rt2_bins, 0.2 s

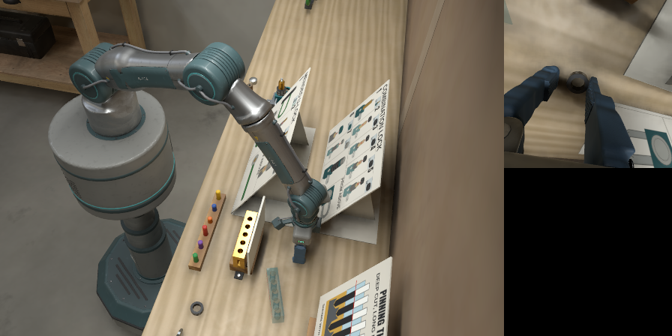R 271 -577 12, 7 6 -100, 75 65 9, 47. Base. Camera -266 -1049 1200, 39 51 -77, 78 -62 -1

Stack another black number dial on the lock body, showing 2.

0 128 128 128 128 128 128 196 128 128 128
